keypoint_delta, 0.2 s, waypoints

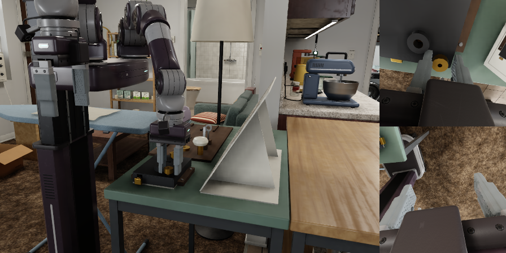R -232 104 565, 1 100 1, -20 1 -98, 94. L -48 303 738, -1 100 -1, 96 0 -29, 33. Base. Camera 352, 0 25 97, 100 -1 0

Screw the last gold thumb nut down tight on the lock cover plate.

R501500501498501498498499498 L497500500507500504495500496 B501500499
